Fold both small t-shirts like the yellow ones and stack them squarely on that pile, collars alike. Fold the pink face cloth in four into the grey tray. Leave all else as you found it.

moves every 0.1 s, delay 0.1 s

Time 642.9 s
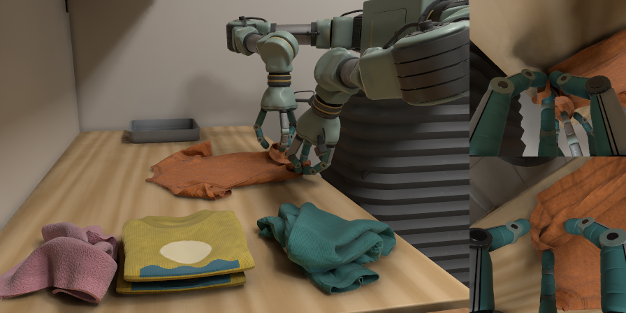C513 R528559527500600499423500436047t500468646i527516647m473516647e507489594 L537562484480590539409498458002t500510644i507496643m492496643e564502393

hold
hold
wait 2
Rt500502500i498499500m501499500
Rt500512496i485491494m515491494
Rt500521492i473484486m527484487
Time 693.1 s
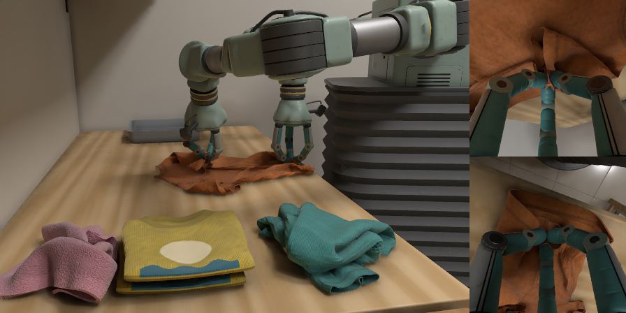C513 R534564507500600500499500400003t500489643i508503642m492503642e520494575 L483559504502592539400505493001t500511644i507496642m493497642e522497423

Rt500498502i501502502m499502502
R501500500i501502502m498502502
Rt500498501i502501501
Ri501501501
R501499501t500499501i501501501m498501501
Rt500499501i501501501
Ri501501501
hold
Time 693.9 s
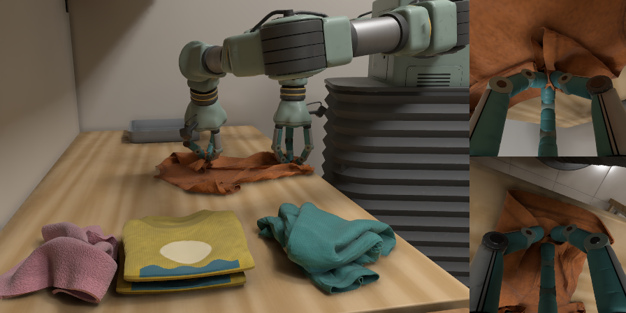C513 R534564507500600500499500400011t500485646i512507646m489506645e520495575 L483559504502592539400505493001t500511644i507496642m493497642e522497423

hold
R501500501
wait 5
Ri501500500
hold
hold
hold
hold
R501500501
hold
hold
R501499501
hold
Rt500499501m498501501
Rt500497501i502501501m497502501
R501500500t500496501i503502501m496502501
Ri504502501m496502501
Rt500496500m496502501
R501499501t500499501i501500500m498501501
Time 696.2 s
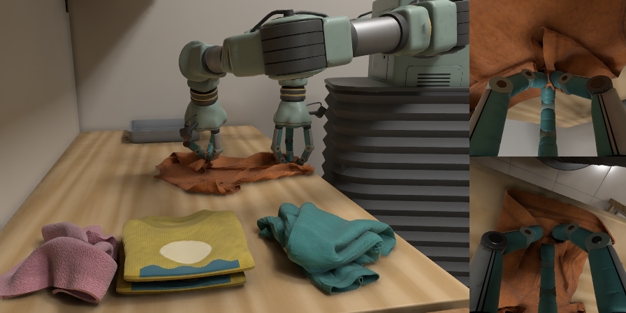C513 R534565507500600500499500400015t500484646i514508646m487508646e520495575 L483559504502592539400505493001t500511644i507496642m493497642e522497423

Rt500502499i496498498m503498499
Rt500509497i488493494m511494495
R501500501t500515493i480489488m518489489
Rt500514493i482490489m517490489
Rt500509495i489494493m511494493
Rt500505498i493496497m507496497
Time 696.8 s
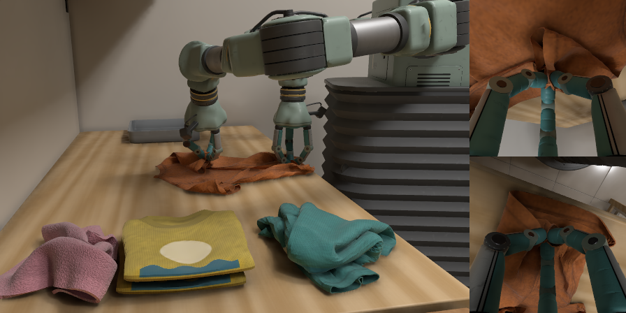C513 R534565507500600500499500400003t500489645i507504644m492504644e520495575 L483559504502592539400505493001t500511644i507496642m493497642e522497423

Rt500503499i496498498m504498498
Rt500501500i498499500m502499500
Rt500501500i499500500m501500500
R501500501t500500501i501501501m500501501
Rt500499501m499501501
Ri501501501
R501499501
Ri501501501m498501501
Rt500502500i497498499m503498499
Rt500504498i494497497m505497497
Rt500511494i486492491m514492491
R501500500t500519489i477487483m523487483
Rt500522486i474485478m526485478
Ri473484477m527485478
R501499501
Ri474484478
hold
R501500501i473484477
hold
Rm527484478
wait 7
R501495501 L502498501
R501491501 L503498500
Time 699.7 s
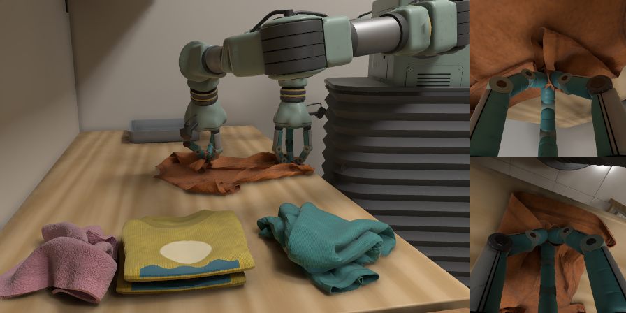C513 R534565507500600500499500400001t500491645i507505644m492505644e520495575 L483559504502592539400505493001t500511644i507496642m493497642e522497423

R502487502 L504497500
R503486503 L505497499
R504485505 L505497500
R504486507 L506497499e500495499
R505488508501500500500 L506498499e500495499
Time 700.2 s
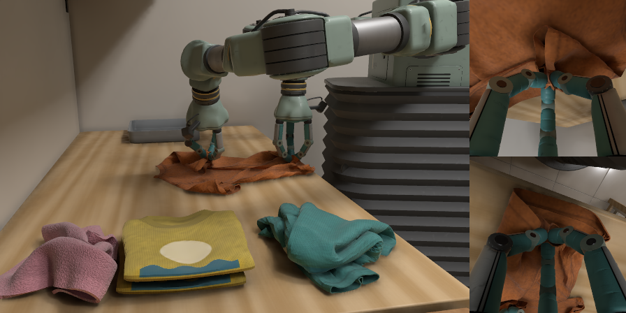C513 R534561508500600500499500400001t500491645i507505644m492505644e520491576 L485558503502592539400505493001t500511644i507496642m493497642e523496422

R506491509 L507498499e501498498
R506494510 L506499499
R506496511 L505498499
R506497511 L505499499
R506498510
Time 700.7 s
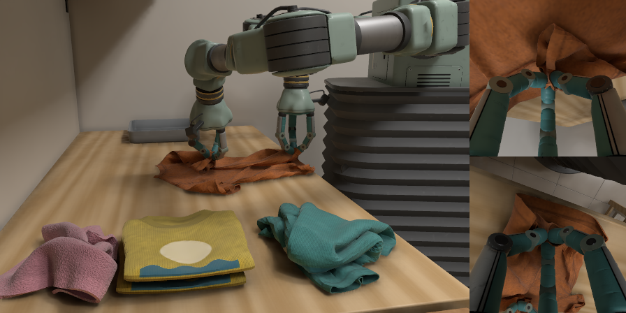C513 R536558511500600500499500400001t500491645i507505644m492505644e519488578 L487558503502592539400505493001t500511644i507496642m493497642e523495421

R505498507
L502498501
hold
hold
hold
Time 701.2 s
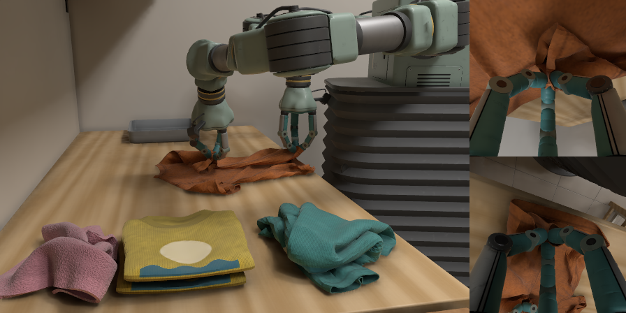C513 R538557514500600500499500400001t500491645i507505644m492505644e519487580 L487558502502592539400505493001t500511644i507496642m493497642e524495420

hold
R502496506499500500500
R503494510 L502499501
R504492515498500500500 L502499502
R505492517498500500500 L503498502
R505492518497500500500 L503498502
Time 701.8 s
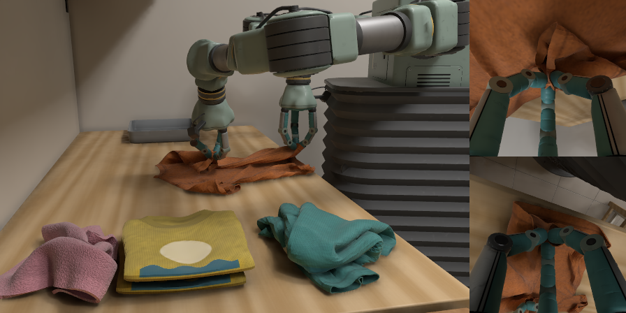C513 R538556517500600499499499400001t500491645i507505644m492505644e520486583 L488558502502592539400505493001t500511644i507496642m493497642e524495420

R504493519e502504525 L503498502
R504494521497500500500e503506529 L503498502
R504495523 L503498503
R503496525497500499500 L503498503
R503497526497500499500 L504498503
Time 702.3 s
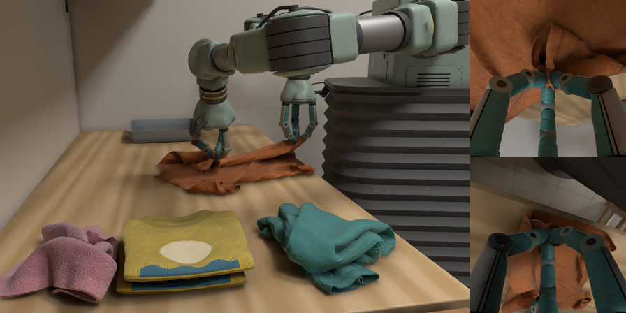C513 R540553525500600495499495400001t500491645i507505644m492505644e521486593 L488558503502592539400505493001t500511644i507496642m493497642e524495420

R502499526496500499500
R501501526495500499500 L503498503
R500504525494500499500 L503498503
R500507524494500499500 L503498503
R499509522495500499500 L503498502
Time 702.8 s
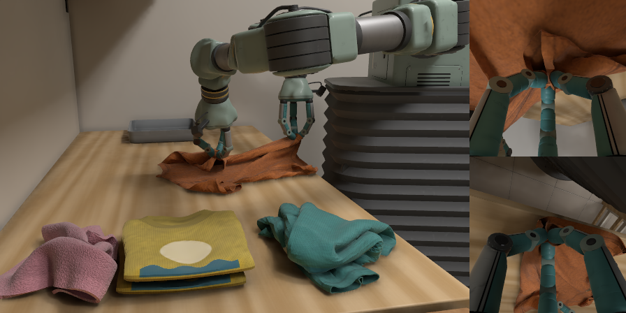C513 R540554535502599488499488401001t500491645i507505644m492505644e525489609 L489558504502592539400505493001t500511644i507496642m493497642e523495421

R499511520495500499500 L503498502
R499511517496500499500
R499511516496500500500 L502498502
R499511514496500500500e516520523 L502498502
R498510513e515520521
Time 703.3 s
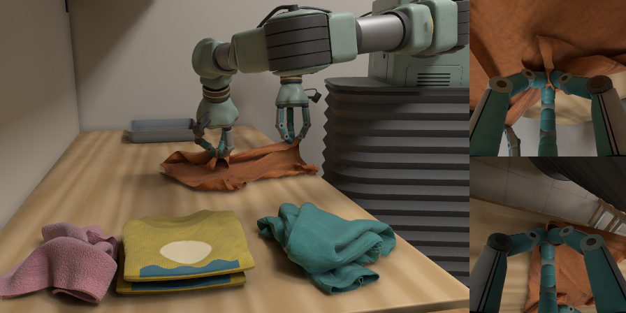C513 R539559543503598482499482402001t500491645i507505644m492505644e532497622 L490557505502592539400505493001t500511644i507496642m493497642e523495421

R499507509498500500500 L502498501
hold
hold
hold
hold
hold
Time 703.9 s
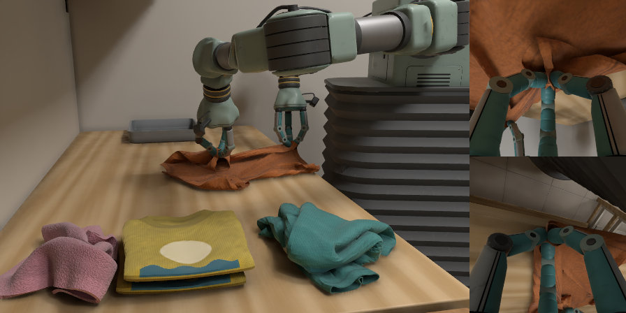C513 R539561546503598479499479402001t500491644i507505644m492505644e536503628 L490557505502592539400505493001t500511644i507496642m493497642e523495421

R501498500
R502495496502500500500
R503491492503500500500 L501499499
R503488489505500500500
R503487487506500501500 L502499498
R504487486508500501500 L502499498
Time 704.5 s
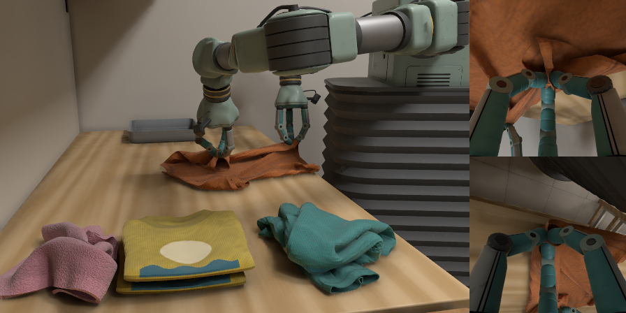C513 R539559543503599483499483401001t500491645i507505644m492505644e533499624 L490557505502592539400505493001t500511644i507496642m493497642e523495421

R505489484508500502500 L502499498
R505491483509500502500 L502499497
R505494482510500501500 L502500497
R505497480512500501500 L503500496
R506501480513500500500 L503501496
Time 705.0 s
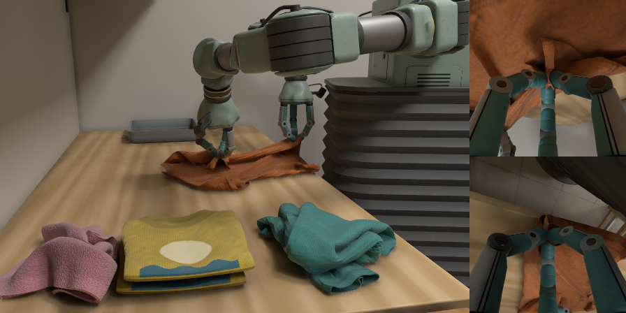C513 R541555537501600496500496400001t500491645i507505644m492505644e525489608 L491558503502592539400505493001t500511644i507496642m493497642e524495420

R506504480513500500500 L503501496i478512483
R506506482512500500500 L503502496
R506507483511500500500 L502502497
R505507486509500501500 L502502497
R504507488508500501500e499504468 L502501498
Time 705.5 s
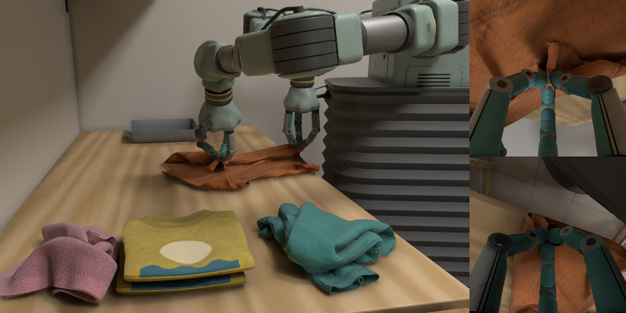C513 R542558529502599514500514401001t500491645i507504644m492505644e520482586 L491559501502592539400505493001t500511644i507496642m493497642e525496418

R503507490507500501500e500503472 L502501498
R504507491506500500500e500506478 L502501499
R503506492505500500500e501503479 L501500499
R503504495 L501500499
hold
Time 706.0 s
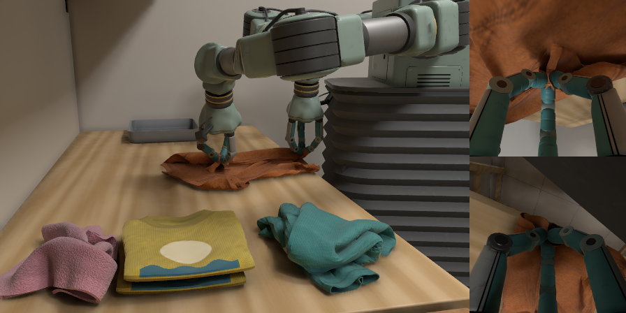C513 R543561525501597524500524403001t500491645i507504644m492505644e520483574 L492560500502592539400505493001t500511644i507496642m493497642e526496417

hold
R501500501
hold
hold
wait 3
Ri474485478m526485478
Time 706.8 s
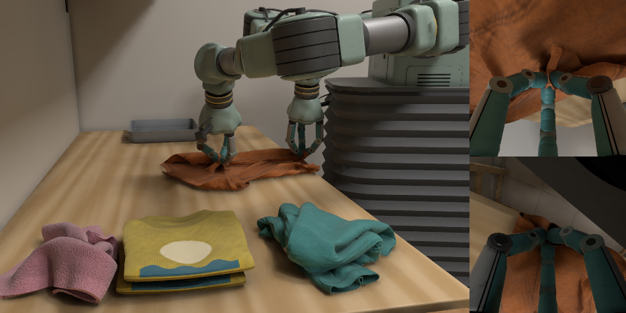C513 R543562524501597524500524403001t500491645i507504644m492505644e520483572 L492560500502592539400505493001t500511644i507496642m493497642e526496417

Rt500520487i475485479m525485479
Rm525485480 L501499501t500482489i480511485m521511484
R501499500t500515491i481488485m520488485 L501500500t500485491i482510488m518510487
R501500500t500503498i494496496m506496496 Lt500486492i484509489m517509489
Rt500492502i508504502m493504502 L502500500t500490495i489506493m512506493
R501500500 L502500500t500500499i500499500m500499500
R501500500t500487502i514508502m487508502 Lt500510502i511493504m488492504
Rt500492500i509505501m492505501 Lt500512502i513492504m486491504
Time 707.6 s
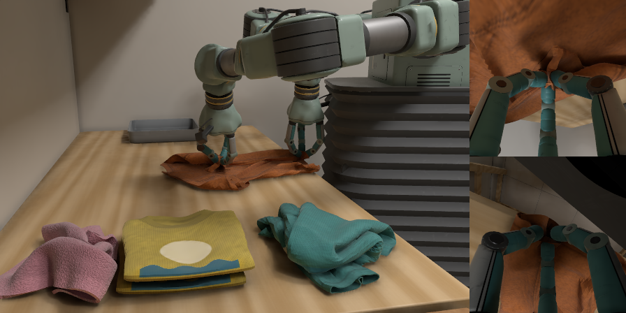C513 R543562524501597524500524403014t500484646i513507646m487507646e520483572 L492560500502592539400505493004t500513644i509496643m492496643e526497417

Rt500496500i505503501 L501499500t500511503i512493504m487492504
Ri501501500 Lt500505502i506496502m494497502
Lt500501501i502499501
Lt500499500m501500500
hold
Li499500500
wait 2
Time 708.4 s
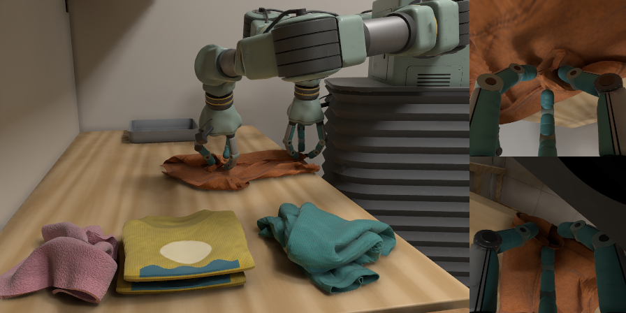C513 R543562524501597524500524403028t500478647i519511646m481511646e520483572 L492561500502592539400505493030t500523647i520488647m480488647e526497417

R502495499t500499500 L502495499499500500500i501500500m499500500
R502491498i501500500m499500500 L504490496t500501500
R502487496499500500500 L504486494498500500500
R502485496t500498500i502501500m498501500 L505483493498499500500t500502500i502499500m498499500
R502483496498499500500 L504481494497499500500
R501481497497499500500 L503478495496500501500t500502500
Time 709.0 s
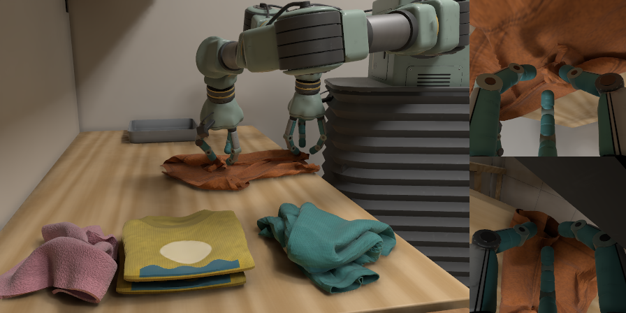C513 R544558522501597523500523403031t500476647i521512646m479512646e520481571 L493556497502593537400505492033t500525647i521488647m479488647e527494415

R500479499495494499500t500499500 L501475497494501501500
R499478501494489498500 L500472499491502501500i501499500m499499500
R497477503492484497500 L498471501488503501500
R495477504491483496500 L496470502487504501500t500501500m499499500
R493478505491483496500e499506532 L494471501487504501500
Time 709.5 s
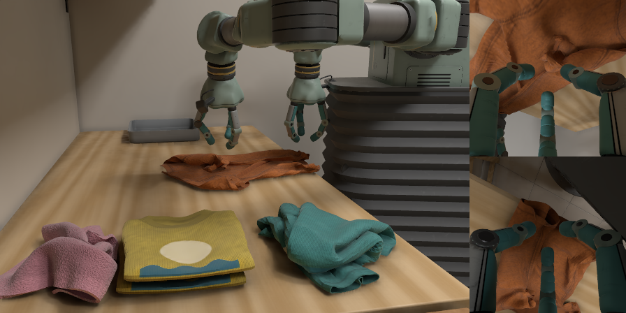C513 R543550522501599516513515402033t500475647i521512646m479512646e520476576 L492546496501596526400502494037t500526647i523487647m477487647e525486417

R492479506492484496500t500499500i501501500m499501500e500509529 L492471501488503501500i501499500m499500500
R491481506493485497500 L492474501489503501500
R491482506493486497500 L492475502490502501500
R492485506494488498500 L492478501491502501500
R493487506495490498500 L493481502493502501500
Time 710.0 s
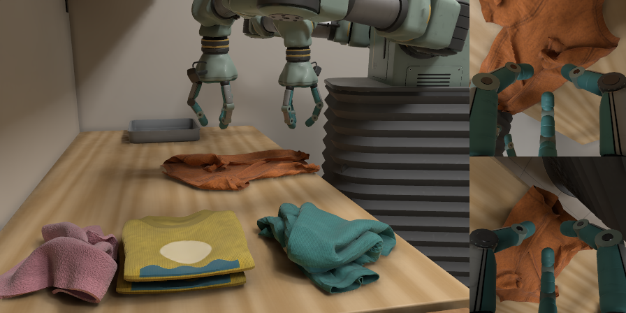C513 R539542524504600505535503406035t500474647i522513646m478513646e520478588 L489535496500599510400500498039t500527647i524486647m476486647e521474426

R496491505497493499500 L496487501495502501500
hold
hold
hold
L501499501
